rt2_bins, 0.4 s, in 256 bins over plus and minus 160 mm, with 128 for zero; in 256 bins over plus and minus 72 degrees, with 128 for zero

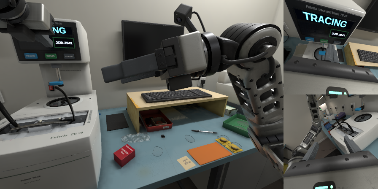R 332 -67 354, 35 91 -24, 89 -40 -21, 83. L 595 111 434, 91 -13 -40, -14 -99 0, 0. Base. Head -20 17. Camera 128 -32 383, 90 -33 -29, -34 -94 0

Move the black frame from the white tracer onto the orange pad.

0 151 165 91 111 130 78 128 128 128 128 128 128 128 255 128 128 128 128 128
